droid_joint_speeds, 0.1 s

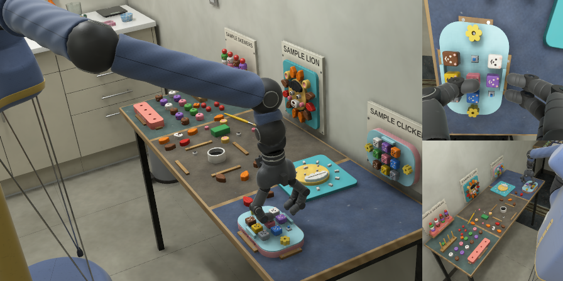R joints 98 100 -125 71 -60 7 82, 326 -1046 849, 4 -2 -100, 95 -32 5, 43, tips 0 -33 159, 15 32 160, -15 32 160. Torso joints 824. Base. Camera -619 -1881 1735, 59 67 -45, 71 -70 -11

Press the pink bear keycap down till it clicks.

[-0.48, -0.11, 0.15, 0.00, 0.28, 0.18, 0.15, 0.72, 0.000, 0.000, 0.000, 0.000, 0.000, 0.000, 0.000, 0.000, 0.000, -0.006, 0.000, 0.000, 0.00]
